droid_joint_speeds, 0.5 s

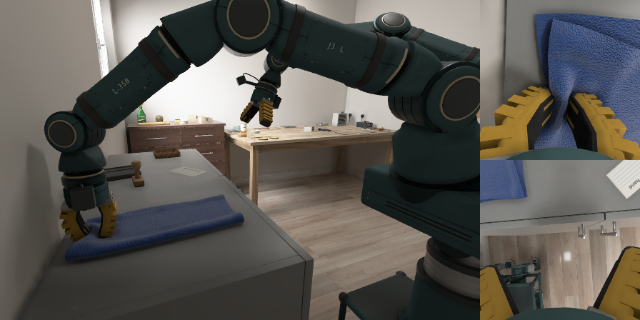R joints -34 67 31 70 -34 50 -24, 443 363 1030, -2 39 -92, 100 7 0, 87. L joints 71 47 -1 61 -6 53 -65, 258 786 856, 0 0 -100, 6 -100 0, 16. Torso joints 115. Camera -236 679 1107, 90 -36 -25, -37 -93 0

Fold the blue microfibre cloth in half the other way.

[0.00, 0.00, 0.00, 0.00, 0.00, 0.00, 0.00, 0.00, -0.02, -0.06, -0.01, 0.13, -0.01, -0.06, 0.03, 0.96, 0.000]
